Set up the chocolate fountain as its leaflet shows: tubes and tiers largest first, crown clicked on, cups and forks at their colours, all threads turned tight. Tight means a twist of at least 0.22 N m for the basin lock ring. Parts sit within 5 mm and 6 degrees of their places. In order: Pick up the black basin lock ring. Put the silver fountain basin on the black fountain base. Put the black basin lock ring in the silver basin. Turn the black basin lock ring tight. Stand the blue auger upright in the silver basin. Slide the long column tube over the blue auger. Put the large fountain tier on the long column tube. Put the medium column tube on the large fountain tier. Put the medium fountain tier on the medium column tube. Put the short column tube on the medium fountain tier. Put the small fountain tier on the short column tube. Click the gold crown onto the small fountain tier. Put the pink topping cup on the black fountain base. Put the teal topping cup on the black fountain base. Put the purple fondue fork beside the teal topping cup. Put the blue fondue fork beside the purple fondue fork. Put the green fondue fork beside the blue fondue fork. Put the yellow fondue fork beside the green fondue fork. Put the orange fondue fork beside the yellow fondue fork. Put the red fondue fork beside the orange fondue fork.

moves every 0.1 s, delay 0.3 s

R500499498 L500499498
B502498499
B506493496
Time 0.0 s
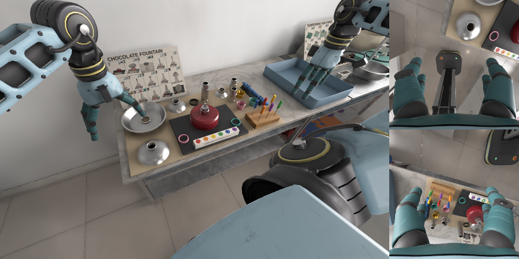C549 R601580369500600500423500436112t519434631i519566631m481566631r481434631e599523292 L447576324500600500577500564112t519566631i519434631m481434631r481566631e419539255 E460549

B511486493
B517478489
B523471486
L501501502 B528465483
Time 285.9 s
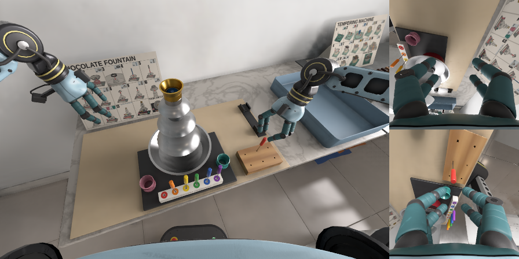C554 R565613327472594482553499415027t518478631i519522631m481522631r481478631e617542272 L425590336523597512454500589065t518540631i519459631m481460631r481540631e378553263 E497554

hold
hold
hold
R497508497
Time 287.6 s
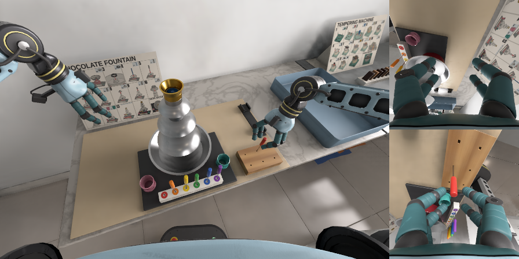C554 R562623326472595483552500415023t518481631i519520631m481520631r481480631e616546273 L425590336523597512454500589065t518540631i519459631m481460631r481540631e378553263 E497554

Rt500506500i500495500m500495500r500505500
Rt500502500i500497500m500495500r500505500
Rt500500499i500500499m500495500r500505500
Ri500500499m500495500r500505500
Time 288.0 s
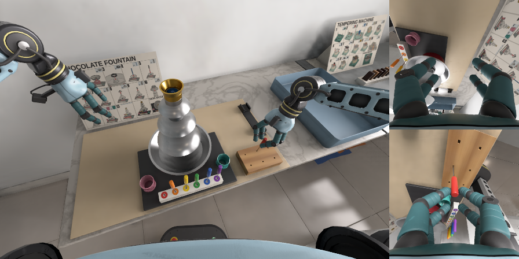C554 R562623326472595483552500415011t518488632i519515631m481514631r481486631e616546273 L425590336523597512454500589065t518540631i519459631m481460631r481540631e378553263 E497554

Rm500495500r500505500
Rm500495500r500505500
Rt500504499i500495498m500496498r500504498
Rt500508497i500487495m500490494r500511494
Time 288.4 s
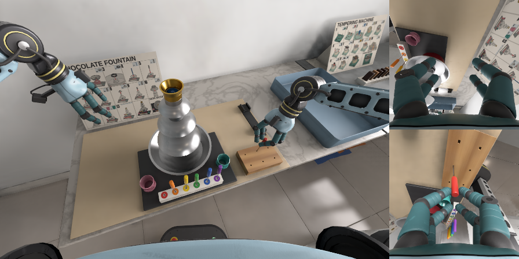C554 R562623326472595483552500415011t518488631i519515631m481508631r481492631e616546273 L425590336523597512454500589065t518540631i519459631m481460631r481540631e378553263 E497554

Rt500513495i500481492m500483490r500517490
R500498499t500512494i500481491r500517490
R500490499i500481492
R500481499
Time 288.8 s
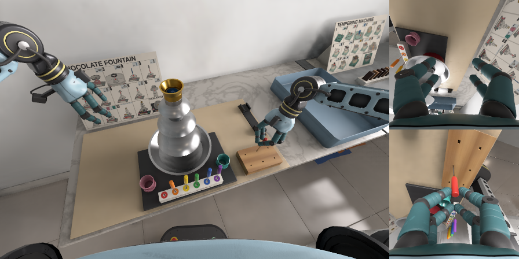C554 R562623326472595483552500415008t518489631i519514630m481506630r481494630e616546273 L425590336523597512454500589065t518540631i519459631m481460631r481540631e378553263 E497554

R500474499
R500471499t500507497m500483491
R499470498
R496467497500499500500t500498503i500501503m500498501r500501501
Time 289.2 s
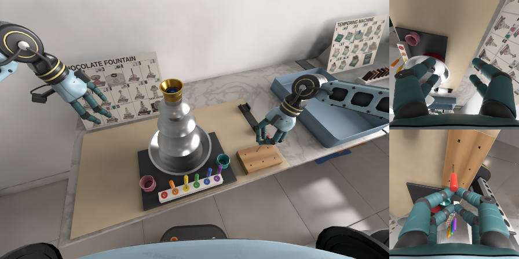C554 R562619326472595483552500415000t518495628i519506628m481506630r481495630e617545272 L425590336523597512454500589065t518540631i519459631m481460631r481540631e378553263 E497554

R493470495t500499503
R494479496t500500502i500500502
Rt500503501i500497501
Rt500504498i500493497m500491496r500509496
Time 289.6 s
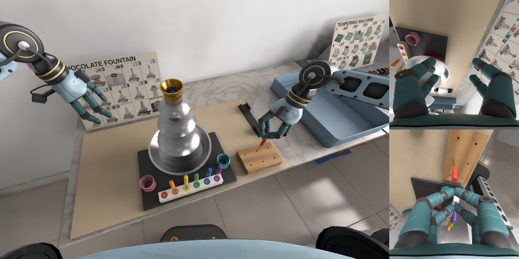C554 R562609325472595484552500415000t518493630i519507630m481506631r481494631e618543271 L425590336523597512454500589065t518540631i519459631m481460631r481540631e378553263 E497554

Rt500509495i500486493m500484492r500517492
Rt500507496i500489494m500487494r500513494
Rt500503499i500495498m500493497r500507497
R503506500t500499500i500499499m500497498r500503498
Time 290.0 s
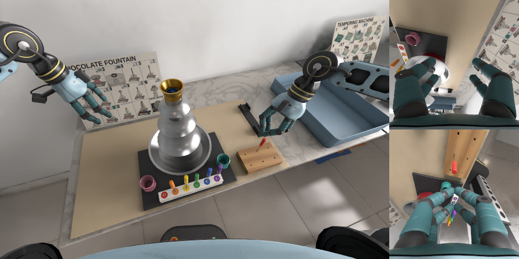C554 R561605325472595483553500415000t518495630i519506631m481506632r481494631e618542271 L425590336523597512454500589065t518540631i519459631m481460631r481540631e378553263 E497554

R507515502t500492500i500507500m500507499r500493499
R510521504t500485500i500514500m500515499r500485499
R511524505500501500500t500485501i500515501m500516500r500484500
R509519504t500490500i500511500
hold
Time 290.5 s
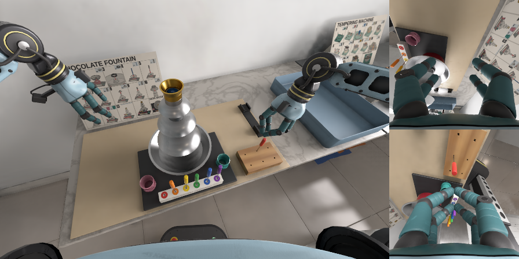C554 R562608325472595483553500415003t518490631i519509631m481509631r481491631e618543271 L425590336523597512454500589065t518540631i519459631m481460631r481540631e378553263 E497554

Ri500502500m500502500r500498500
Rr500501500
Rt500501500r500501500
hold
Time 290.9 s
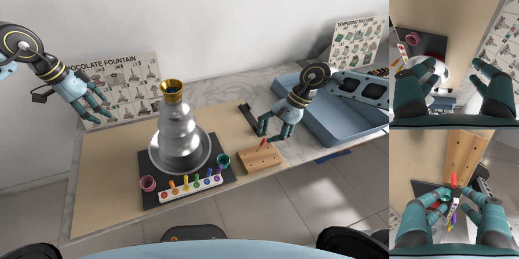C554 R564614327472594483552500415028t518478631i519522631m481522631r481477631e617545271 L425590336523597512454500589065t518540631i519459631m481460631r481540631e378553262 E497554

R499502498
R497510497
R495518495
R494523495
R494521495
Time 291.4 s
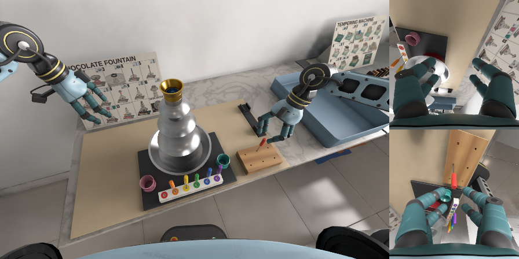C554 R564615326472595483552500415028t518478631i519523631m481523631r481478631e617545271 L425590336523597512454500589065t518540631i519459631m481460631r481540631e378553263 E497554

R495514496
hold
R499502498
hold
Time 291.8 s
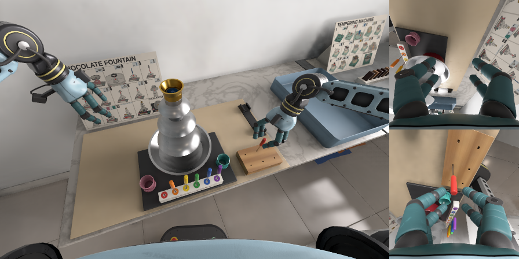C554 R562622325472595483552500415028t518478631i519523631m481523631r481478631e617547273 L425590336523597512454500589065t518540631i519459631m481460631r481540631e378553263 E497554

hold
Rt500501500i500497500m500497500r500503500
Rt500504500i500495500m500495500r500505500
Ri500495500m500495500r500505500
Rt500504500i500495500m500495500r500505500
Rt500504500i500495500m500495500r500505500
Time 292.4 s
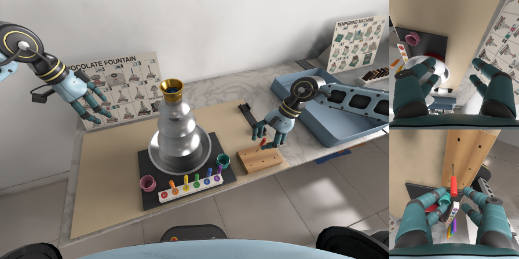C554 R562623325472595483552500415026t518479631i519521631m481521631r481479631e617547273 L425590336523597512454500589065t518540631i519459631m481460631r481540631e378553263 E497554

Rt500504500i500495500m500495500r500505500
Rt500504500i500495500m500495500r500505500
Rt500504500i500495500m500495500r500505500
Rt500499500i500499500m500495500r500505500
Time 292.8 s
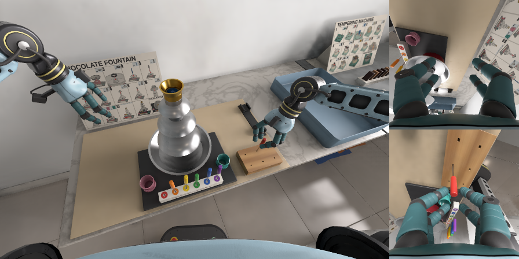C554 R562623325472595483552500415015t518484631i519515631m481515631r481485631e617547273 L425590336523597512454500589065t518540631i519459631m481460631r481540631e378553263 E497554

Rm500495500r500505500
Rm500495500r500505500
Rt500501500i500497499m500498499r500502499
Rt500507498i500489496m500492496r500508496
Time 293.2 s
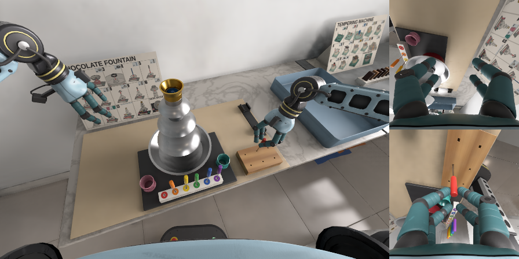C554 R562623325472595483552500415011t518486631i519513632m481510631r481491631e617547273 L425590336523597512454500589065t518540631i519459631m481460631r481540631e378553263 E497554

Rt500511496i500482492m500485492r500515492
Rt500513494i500480490m500482490r500518490
R500493499t500512495m500483491r500517491
R500484499
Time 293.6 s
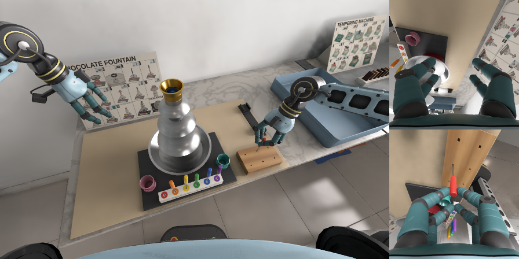C554 R562623325472595483552500415008t518486631i519511631m481506630r481494630e617547273 L425590336523597512454500589065t518540631i519459631m481460631r481540631e378553263 E497554

R500477498
R500473498
R499470498
R497469497500499500500
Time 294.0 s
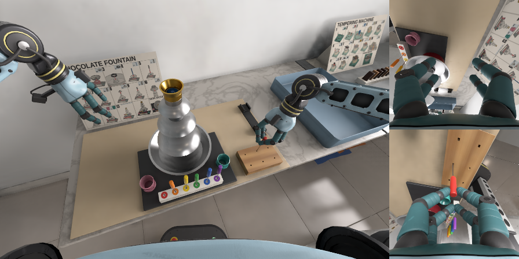C554 R562619325472595483552500415007t518487630i519511631m481506630r481495630e617546272 L425590336523597512454500589065t518540631i519459631m481460631r481540631e378553263 E497554

R492465495500498500500e499487499
R485460492499497500500
R474458488499497500500
R461458482499497500500
